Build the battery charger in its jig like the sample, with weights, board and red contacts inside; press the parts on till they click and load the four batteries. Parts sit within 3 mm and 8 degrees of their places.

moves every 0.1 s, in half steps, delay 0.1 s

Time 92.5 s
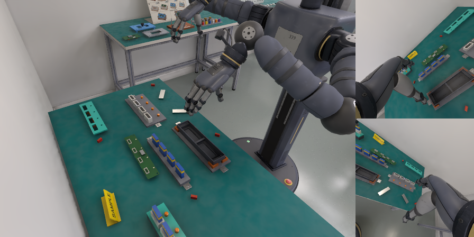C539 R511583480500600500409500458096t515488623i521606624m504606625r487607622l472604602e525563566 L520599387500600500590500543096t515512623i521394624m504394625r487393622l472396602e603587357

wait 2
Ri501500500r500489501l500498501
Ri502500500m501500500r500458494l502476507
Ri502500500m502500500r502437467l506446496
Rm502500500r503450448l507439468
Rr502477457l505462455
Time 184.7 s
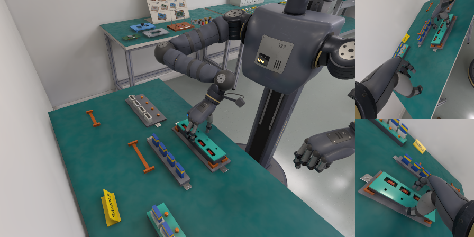C539 R522647402500600500416500445060t515509625i524584625m506584625r490540563l478540556e487598475 L588616342501600500600499498027t515482624i515424625m507457574r490460566l479461559e689572352

Rt500511500i500488500m500488500
Rt500511500i500489500m500489500
Rt500503500i500499500m500499500
Rt500508499i499497499m500497499r500500498l500501499
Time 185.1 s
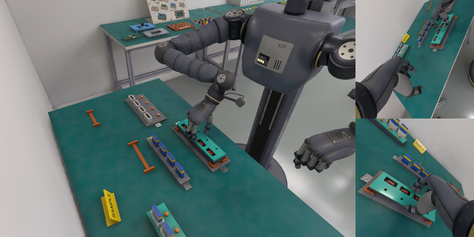C539 R521647402500600500416500445040t515519625i524573625m506573625r490540566l479539559e487598475 L588616342501600500600499498027t515482624i515424625m507457574r490460566l479461559e689572352

Rt500499500i500499500m500499500r499500500l500500501
Rt500504499i500496499m500496499r500500499l500501500
Rt500499500i500500501m500499500r500500501l500500501
R500506500t500505499i500499500m500499500e500496497
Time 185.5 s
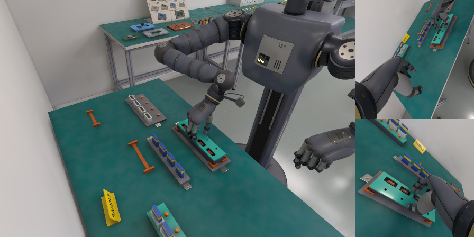C539 R521647402500600500416500445034t515522624i524571625m506571625r490540566l479539559e487598475 L588616342501600500600499498027t515482624i515424625m507457574r490460566l479461559e689572352

R500514500t500499500i500501500m500501500
R500520500m500501501
R500526503t500498501
R500528503
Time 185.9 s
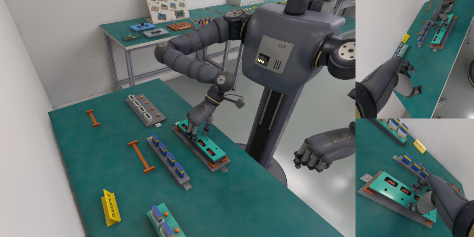C539 R521648402500600499416500445031t515524623i523570625m506571625r490540566l479539560e487598475 L588616342501600500600499498027t515482624i515424625m507457574r490460566l479461559e689572352

R500528503503500500500
Rt501503500i500499500m500498500r500500499l500500499 L495502496501500498500
Rt501507499i500497500m500496499r500500497l500500497
Rt501509499i500496500l501500497 L497500497
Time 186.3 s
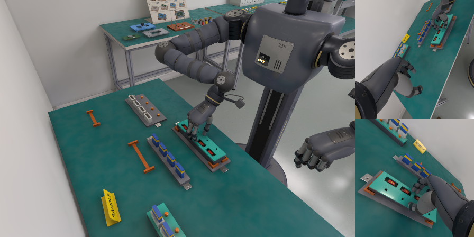C539 R522649402500600499416500445031t515524624i523571625m506571625r490540566l479539560e487598475 L588616342501600500600499498027t515482624i515424625m507457574r490460566l479461559e689573352

R500514503t501507499l501500499
R499492502t501502500i500499500m500502501r500500501l501500501
R499482502t500494501i500502500m500505501r500500502l500500502
R500484500t500490501i500505500m500506501r500500502
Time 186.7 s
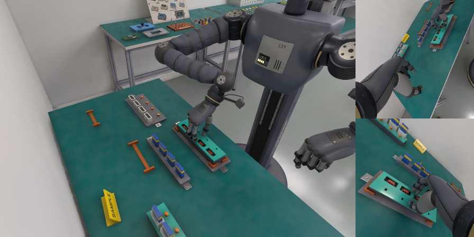C539 R521648402500600500416500445024t515530623i524569625m506568624r490540564l479539557e487598475 L588617342501600500600499498027t515482624i515424625m507457574r490460566l479461559e689573352

Rl500500502
R502498501r500500501l500500501
hold
Rt500499501i500501501
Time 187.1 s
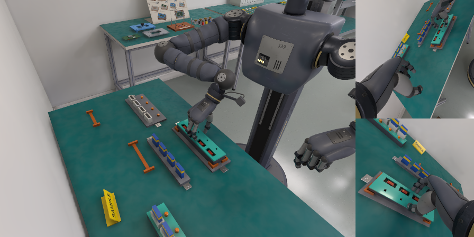C539 R522646402500600500416500445038t515520624i524574625m506573625r490540566l479539560e486597475 L588616342501600500600499498027t515482624i515424625m507457574r490460566l479461559e689573352

Rt500492502i499509502m499492497
Rt500481502i496520502m499478480
Rt500474499i494526499m500472461
Rt500477497i494521496m501481456
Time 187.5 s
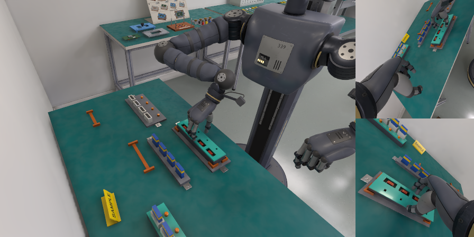C539 R522646402500600500416500445047t515511626i522585628m506563619r490540566l479539560e486597475 L588616342501600500600499498027t515482624i515424625m507457574r490460566l479461559e689573352

Rt500486497i495511497m501493472
Rm501498490
Rm500500497
Rm500500498
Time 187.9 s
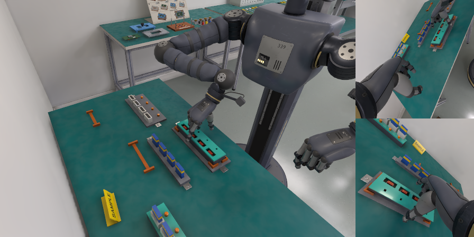C539 R522646402500600500416500445071t515488623i516605624m506544576r490540566l479539560e486597475 L588616342501600500600499498027t515482624i515424625m507457574r490460566l479461559e689573352

hold
R495496506500504500500t500508501i500487501
R488492514500510500500t500511501i500483499
R473490529500520500500t500513501i500485496e492494522
R456488549500534500500t500511497i500487485e488492537
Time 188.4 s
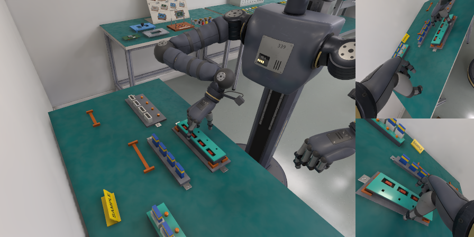C539 R520645404500600500414500448058t515495624i515593625m506544574r490540566l479539560e486597476 L588616342501600500600499498027t515482624i515424625m507457574r490460566l479461559e689573352

R443490565500544500500t500511490i501489484e483478546
R438496571500548500500t500513483i501490489e480460549
R434500573502550501500i501490496e480444549
R436500574502550501500t501511491i501489499e483438548
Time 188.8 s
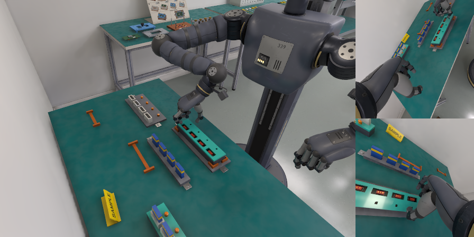C539 R509643416500600499403500476034t516511615i516577608m506544574r490540566l479539560e483592485 L588616342501600500600499498027t515482624i515424625m507457574r490460566l479461559e689572352

R436500574500550500500t502510497i501495500e489436548
R434498573501550498500t502510499i501495500e492454556
R433502574503550500500t501509499i500496500e497480560
R434510576502550501500t499497499i500498499e501500561
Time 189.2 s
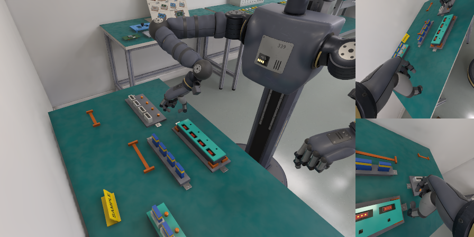C539 R494643432500600499401500515017t517524607i517567608m506543574r490540566l479539560e480580497 L588616342501600500600499498027t515482624i515424625m507457574r490460566l479461559e689572352

R436514574502550501500t499498500i500499500e504504558
R437514572500550500500t500501500i500499500
R436514574500550500500t501503500
R436514574500550500500t501504500
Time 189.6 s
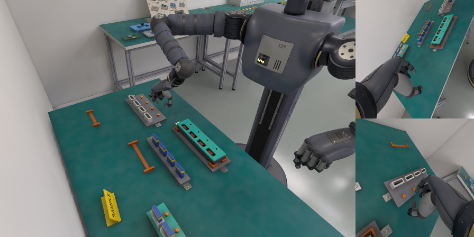C539 R480646449500600499414500551014t517525606i518565608m506543574r490540566l479539560e480580511 L588616342501600500600499498027t515482624i515424625m507457574r490460566l479461559e689572352

R440516569503546500500t500501499i500497499
R446516559502540501500t500504498i501495498m500500497r500501498l500500498e507498532
R460514545500532500500t500501500i500499500m500501500r500501500l501500500
R474512528500520500500t500503500i500498500m500500499r500500499l500500499
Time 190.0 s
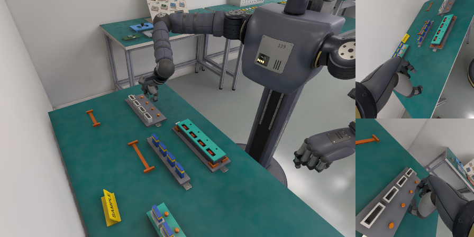C539 R467650464500600500436500577009t517529605i518562607m506543574r490540566l478539559e482581521 L588616342502600500600498498027t515482624i515424625m507457574r490460566l479461559e689573352

R487518515502510501500t500500501i499503501m500500502r500500501l500500501
R495528506502504501500
R499528502r500500501
R500522500
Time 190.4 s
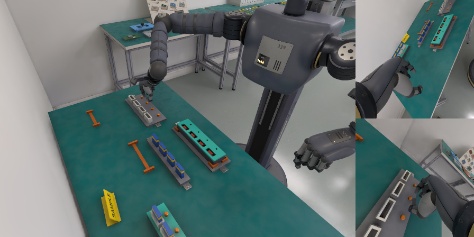C539 R463654468500600500445500583008t517531606i518563607m506543574r490541566l478539559e483582522 L588616342501600500600499498027t515482624i515424625m507457574r490460566l479461559e689573352

R500514500
hold
hold
hold
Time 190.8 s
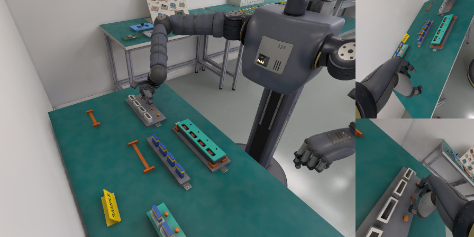C539 R463657468500600500445500583008t517530606i518564608m506544574r490540566l478539560e483584522 L588616342501600500600499498027t515482624i515424625m507457574r490460566l479461559e689573352

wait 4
R501506498
R501514498
R502516501
R502514501
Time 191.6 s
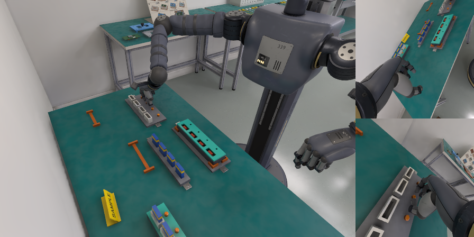C539 R463659468500600500445500583008t517530606i518564608m506544574r490540566l478539560e483584521 L588616342501600500600499498027t515482624i515424625m507457574r490460566l479461559e689573352

R500510500
hold
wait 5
Rt500504500i501495500
hold
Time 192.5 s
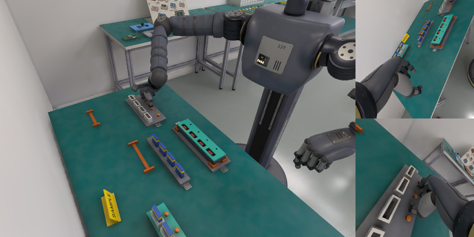C539 R463661468500600500445500583008t517530606i518564607m506544574r490540566l478539560e483585521 L588616342501600500600499498027t515482624i515424625m507457574r490460566l479461559e689573352

Rt500504500
Ri500495500
Rt500502500
Rt500497500i499500500
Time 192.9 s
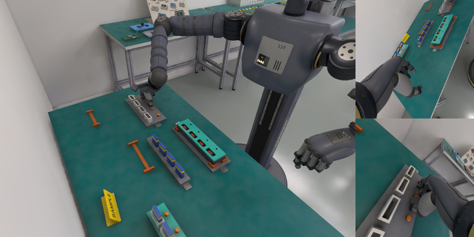C539 R463661468500600500445500583002t517534606i518559608m506544574r490540566l478539560e483585521 L588616342501600500600499498027t515482624i515424625m507457574r490460566l479461559e689573352

Rt500500499i500499499m500500499r500500499l501500499
Rt501502498i501498498m500500497r500500497l501500497
R500498500i501496499
R500492500t500503499m500500497r500500497l500500497
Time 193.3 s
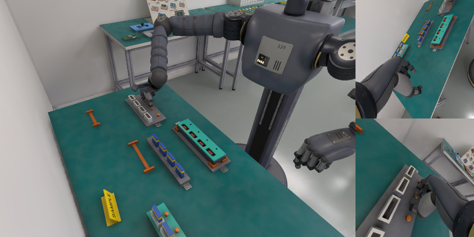C539 R463661468500600500445500583002t518534606i518558607m506544573r490540565l479539558e483585521 L588616342501600500600499498027t515482624i515424625m507457574r490460566l479461559e689573352

R500486500i500497499m500500497r500500497l500500498
R502480501i500496498m500500497l500500498
R505478497500496500500t500503499m500500497r500500497l500501498
R512478489500490500500m500500497r500501498
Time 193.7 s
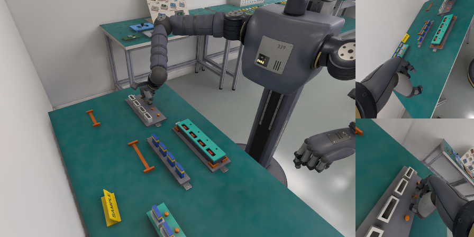C539 R463658468500600500445500583001t518534606i518557608m506544569r490540561l479539555e483584522 L588616342501600500600499498027t515482624i515424625m507457574r490460566l479461559e689573352

R525476476500478500500
R543476461500462500500e496488486
R556478448502450501500m500501499r499501499l500501499e493490474
R561484442502444501500e493494465
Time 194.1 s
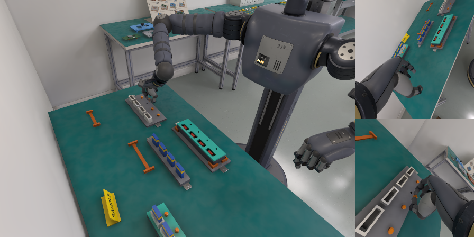C539 R469653463500600500431500573001t518534606i518557608m507544566r490541559l478540554e483582521 L588616342502600500600498498027t515482624i515424625m507457574r490460566l479461559e689573352

R563490440502444501500e491494464
R564490442502444501500
R564490442499442502500
R564490442499442502500
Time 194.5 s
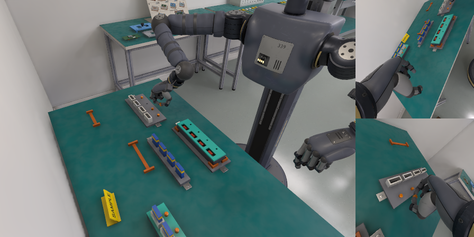C539 R483650450498600501407498537001t518534606i518557608m507545566r490542558l478541553e481581512 L588616342502600500600498498027t515482624i515424625m507457574r490460566l479461559e689572352

R564490442500442500500
R564490439500444500500e497492451
R563492440499444502500e497488453
R564498442499442502500e500492453
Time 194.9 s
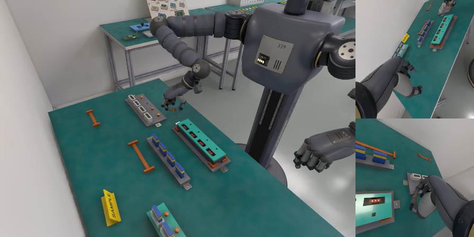C539 R497647437497600500400497494001t518534606i518557608m507545566r490542558l478541553e480580503 L588616342502600500600498498027t515482624i515424625m507457574r490460566l479461559e689573352

R560504446499446502500
R552508453499454502500
R541512464497464500500
R526514478498476499500
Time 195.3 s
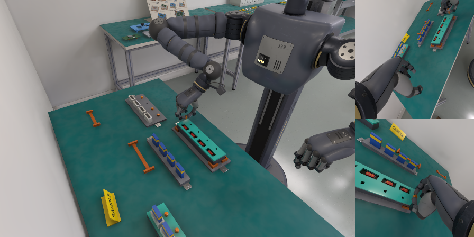C539 R510648425495600498411495455001t518534606i518557608m507545566r490542558l478541553e480580493 L588616342501600500600499498027t515482624i515424625m507457574r490460566l479461559e689573352

R512510489500488500500
R504504495500496500500
hold
R500500500498500499500
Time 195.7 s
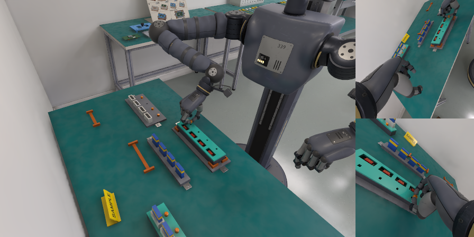C539 R513650421495600498417495445001t518534606i518557608m507545566r490542558l478541553e480581490 L588616342501600500600499498027t515482624i515424625m507457574r490460566l479461559e689573352

hold
hold
hold
hold
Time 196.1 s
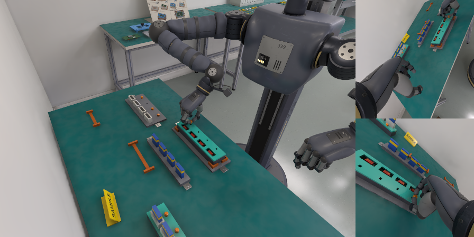C539 R514650421496600497417495445001t518534606i518557608m507545566r490542558l478541553e480581491 L588616342501600500600499498027t515482624i515424625m507457574r490460566l479461559e689573352

R500504500
R499508502
R499510502
R500510500e502502494
R501508498e502498491
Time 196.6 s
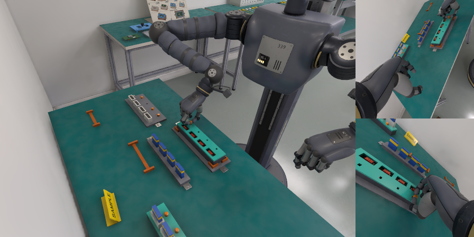C539 R513651422496600497417495445001t518534606i518557608m507545566r490542558l478541553e480582491 L588616342501600500600499498027t515482624i515424625m507457574r490460566l479461559e689573352

R501506498
R498502499
R497500500
R497500503
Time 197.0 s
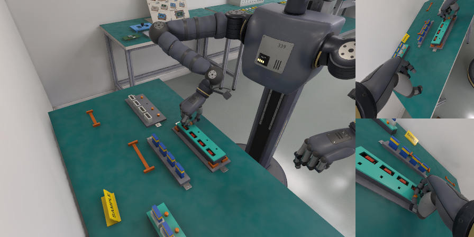C539 R513653421496600497417495445001t518534606i518557608m507545566r490542558l478541553e480582490 L588617342501600500600499498027t515482624i515424625m507457574r490460566l479461559e689572352

R499500504
R502500504
R503500503
R502500501
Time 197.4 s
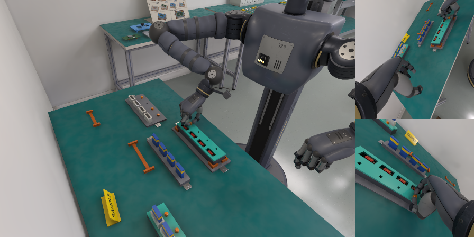C539 R513653422496600497417495445001t518534606i518557608m507545566r490542558l478541553e480582491 L588617342501600500600499498027t515482624i515424625m507457574r490460566l479461559e689572352

R500500500
hold
hold
hold
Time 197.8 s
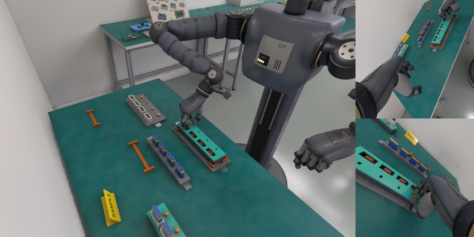C539 R513653422496600497417495445001t518534606i518557608m507545566r490542558l478541553e480582490 L588616342501600500600499498027t515482624i515424625m507457574r490460566l479461559e689572352

R500498500t500501500i501498499
Rt500501500i500499500
R500498500t500498500i500502500
R500496500t500497500i499503500
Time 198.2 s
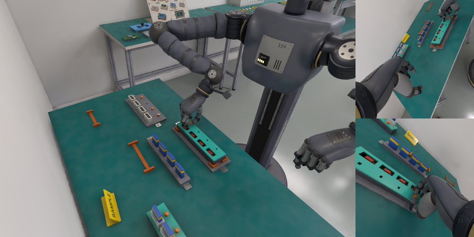C539 R514652421496600497417495445002t518534606i519557608m507545566r490542558l478541553e480582490 L588616342501600500600499498027t515482624i515424625m507457574r490460566l479461559e689572352

R500486500t500495501i499504499
R499474502t500496500i499505500m500500501r500500501l500500501
R491474511502508501500t500499500m500499504r500498503l501498503
R479480522502516501500m500500505r501498504l500499504
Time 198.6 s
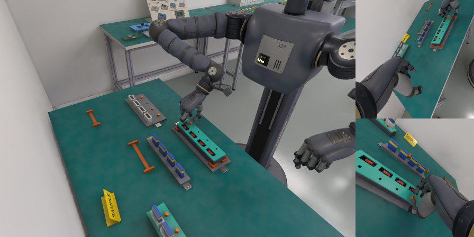C539 R513649422496600497416495446010t518529606i518562608m507545566r490542559l478541554e480581491 L588616342501600500600499498027t515482624i515424625m507457574r490460566l479461559e689572352

R460488539500530500500i500501500m500500506l500500503e496494539
R441496558500544497500m500500505r500500502l500500502e499496554
R431504570500554497500m500500502r500500502l500500502e500500562
R429506573501558498500m500500501r500500502e502504564
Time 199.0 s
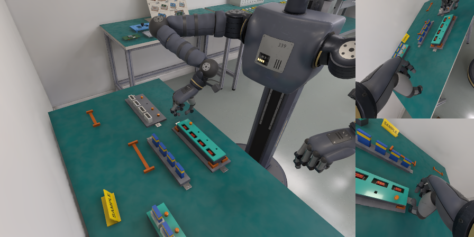C539 R503647432496600498405496470009t518530606i518564608m507544573r490540563l478540557e480579499 L588616342501600500600499498027t515482624i515424625m507457574r490460566l479461559e689572352

R426506573501558498500m500500501r500500502e506504565
R426508573501556498500r500500502l501499501e508498562
R426510573501556498500e510498560
R426508573501558498500e512502554
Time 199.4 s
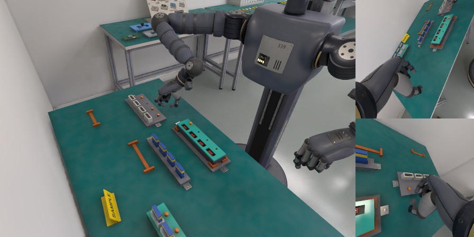C539 R487648448497600500401497513009t518530606i518564608m507544574r490540566l478540559e481579514 L588617342501600500600499498027t515482624i515424625m507457574r490460566l479461559e689572352

R427510575500558500500e513500550
R427514575500556500500
R427514575500556497500
R429514573500556497500
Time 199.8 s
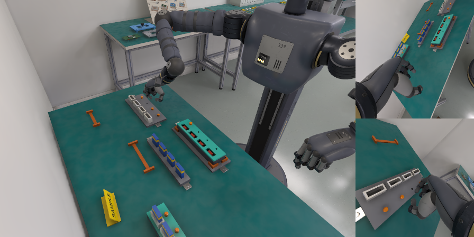C539 R471651465499600501416499554009t518530606i518564608m507544574r490540566l479539559e484580525 L588616342501600500600499498027t515482624i515424625m507457574r490460566l479461559e689572352

R435516566500550500500
R445516553500542500500
R462514536500530500500
R478516523499518502500
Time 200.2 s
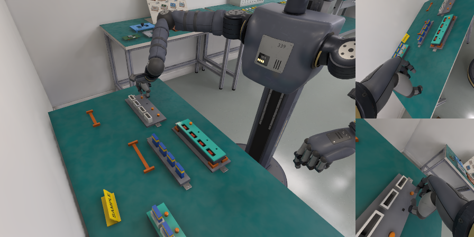C539 R457654478501600500440500580009t518530606i518564608m507544574r490540566l479539559e486581532 L588616342501600500600499498027t515482624i515424625m507457574r490460566l479461559e689572352

R491520511
R497522503502502501500e496502492
R500520500e495498488
R498516499500500500500e498502496
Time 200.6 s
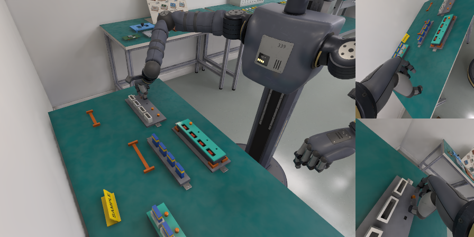C539 R455659480500600500445500583009t518530606i518564608m507544574r490540566l479539559e486582531 L588616342502600500600498498027t515482624i515424625m507457574r490460566l479461559e689572352

hold
hold
hold
hold
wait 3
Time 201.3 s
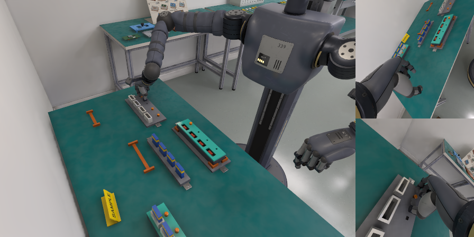C539 R455660480500600500445500583009t518530606i518564608m507544574r490540566l479539559e486582531 L588616342501600500600499498027t515482624i515424625m507457574r490460566l479461559e689572352

Rt500505500i501495500
hold
Ri501495500
Ri500495500
Rt500499500i500495500
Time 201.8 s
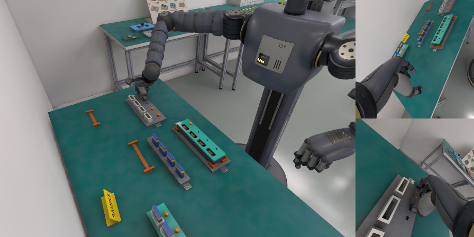C539 R455660480500600500445500583002t518534607i519559608m507544574r490540566l479539559e486582531 L588616342501600500600499498027t515482624i515424625m507457574r490460566l479461559e689572352

Rt500498499i500499499
Rt500501498i500498498m500500498r500501498l500500499
Ri500499498m500500497r500500497l500500497
R501498498t500504499i500497499m500500497r500500497
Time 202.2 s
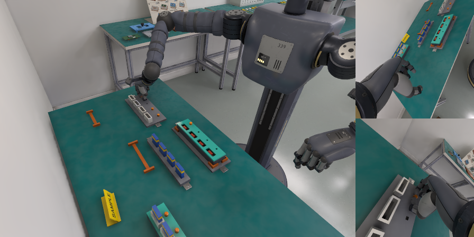C539 R455660480500600500445500583002t518533606i519557607m507544573r490540565l479539559e486582531 L588616342501600500600499498027t515482624i515424625m507457574r490460566l479461559e689572352

R503494500m500500497r500500497l501500497
R500486500m500500497r500500497
R500480500m500500497l500501498
R507478495500496500500t500503499m500500497r500501498l500501498
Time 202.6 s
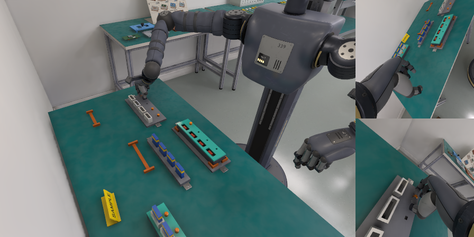C539 R455658480500600500445500583001t518534606i518557608m507544569r490540561l479539555e486582531 L588616342502600500600498498027t515482624i515424625m507457574r490460566l479461559e689572352

R516480484500490500500
R534480463502478501500
R556480440502462501500i501496498m500500499r499501499
R572482422502450501500e485494462
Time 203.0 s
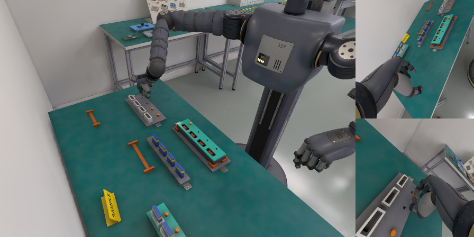C539 R461654474499600500435499576001t518534606i518557608m507544567r491541560l479540554e486581531 L588616342502600500600498498027t515482624i515424625m507457574r490460566l479461559e689572352

R579482415502444501500m500500499l500501499e483494449
R581480412502442501500r500501499e483500439
R584482411500444500500e483498436
R584482411500444500500e485498428
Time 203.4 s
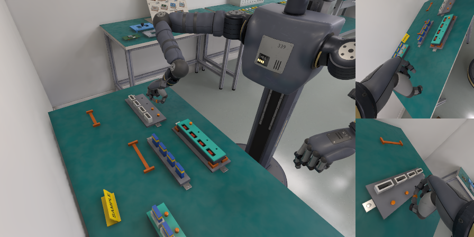C539 R478650455498600501409497542001t518534606i519557608m507544566r490542559l478541553e482580520 L588616342502600500600498498027t515482624i515424625m507457574r490460566l479461559e689573352

R584482411500442500500e488494420
R584480411500442500500e494492414
R583480413499442502500e499492413
R583482413499442502500e504494414
